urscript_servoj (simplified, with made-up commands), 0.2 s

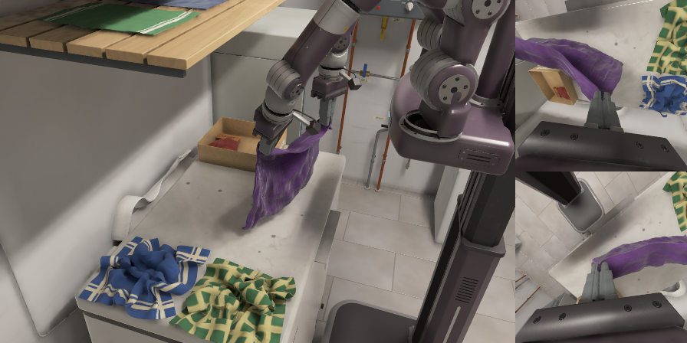R joints -39 34 -3 128 4 21 61, 315 24 293, -1 2 -100, 44 90 1, 4. L joints 22 -6 69 84 44 34 -72, 415 241 298, 26 -31 -92, 26 94 -24, 4. Torso joints 934. Base. Camera 138 1098 812, 28 -79 -54, -94 -34 2
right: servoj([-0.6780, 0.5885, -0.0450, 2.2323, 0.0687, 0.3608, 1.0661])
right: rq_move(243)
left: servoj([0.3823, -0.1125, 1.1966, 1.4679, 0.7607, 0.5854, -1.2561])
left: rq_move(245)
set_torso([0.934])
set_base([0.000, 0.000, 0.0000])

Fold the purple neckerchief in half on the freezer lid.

right: servoj([-0.6207, 0.5171, -0.0318, 2.2585, 0.0982, 0.3878, 0.8723])
right: rq_move(248)
left: servoj([0.3871, -0.1175, 1.0776, 1.6090, 0.7532, 0.6116, -1.2006])
left: rq_move(239)
set_torso([0.937])
